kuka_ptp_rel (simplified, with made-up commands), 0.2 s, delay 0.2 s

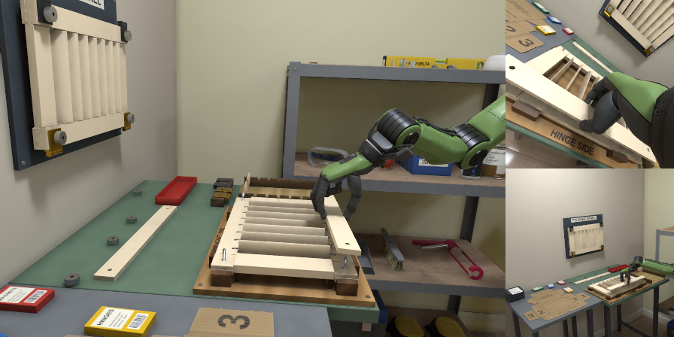R joints 31 32 73 -76 42, 601 -495 83, 3 -7 -100, 61 -79 7, 34, tips 15 18 124, 24 67 126, 5 67 125, -10 44 55. Torso joints 734. Base. Camera 1304 -88 364, -71 -66 -23, -68 73 4

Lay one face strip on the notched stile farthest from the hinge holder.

PTP_REL {A1 0.46, A2 -0.31, A3 -1.00, A4 -0.06, A5 0.06}
GRIP(19.1)
SET_thumb({thumb_x -1.1, thumb_y 0.0, thumb_z -0.5})
